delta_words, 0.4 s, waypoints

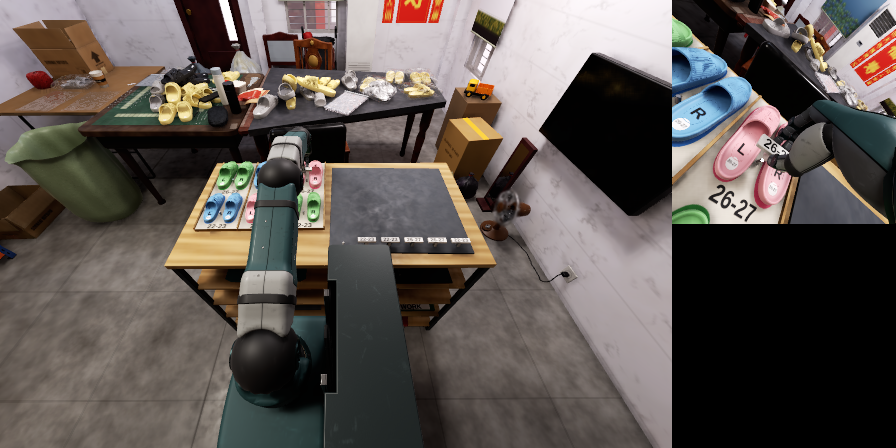R -139 653 873, 0 100 0, -1 0 100, 15, tips 16 29 124, 22 58 126, 4 60 125. Base. Head -90 50. Camera 746, 0 77 64, 100 0 0

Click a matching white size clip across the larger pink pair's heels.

R right 2 down 8 tipaway 1 cw 1 tipleft 1 close 15t502519494i498487495m500493497 B500500500
